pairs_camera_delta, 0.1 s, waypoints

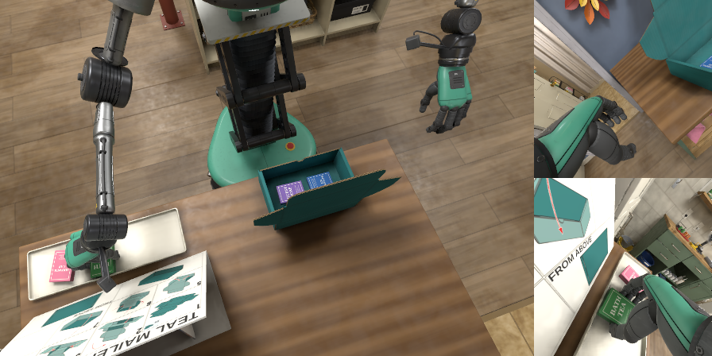R -408 201 755, -1 35 94, -97 24 -10, 50, tips 15 13 125, 21 78 125, 4 78 125, -13 78 121, -27 75 109. L 409 -152 781, -1 44 90, -15 -89 43, 46, tips 15 -16 124, 21 -77 126, 4 -78 125, -12 -78 121, -27 -80 109. Base. Camera 1598, 1 -37 -93

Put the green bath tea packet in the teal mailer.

R: position x=+1 y=-6 z=-17 rotation rx=+0.3 ry=-0.1 rz=-0.2 grip=-15 thumb thumb_x=+0 thumb_y=+11 thumb_z=-1 index index_x=+0 index_y=-6 index_z=-1 middle middle_x=+0 middle_y=-4 middle_z=-1 ring ring_x=+0 ring_y=-2 ring_z=+0 little little_x=+0 little_y=+0 little_z=+0 | L: position x=+0 y=+0 z=+0 rotation rx=-0.1 ry=+0.1 rz=-0.3 grip=-1 thumb thumb_x=+0 thumb_y=+0 thumb_z=+0 middle middle_x=+0 middle_y=+0 middle_z=+1 little little_x=+0 little_y=+0 little_z=+0 | base forward=+0 left=+0 turn_left=+0.0
